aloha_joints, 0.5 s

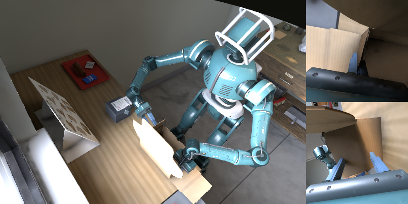R joints 58 40 -61 83 121 -62 21, 512 -72 962, -2 88 -47, 1 -47 -88, 70. L joints 65 38 -72 90 63 -85 49, 533 190 872, 17 0 -98, 0 -100 0, 3. Torso joints 398. Base. Camera 1053 438 1957, -48 -47 -74, -77 62 11
[1.143, 0.659, -1.259, 1.569, 1.106, -1.491, 0.852, 0.02, 1.005, 0.704, -1.061, 1.452, 2.113, -1.082, 0.369, 0.64, 0.398, 0.000, 0.000, 0.000]

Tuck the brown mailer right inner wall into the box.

[1.138, 0.647, -1.266, 1.541, 1.113, -1.492, 0.837, 0.00, 1.012, 0.663, -1.084, 1.437, 2.072, -1.060, 0.393, 0.61, 0.398, 0.000, 0.000, 0.000]
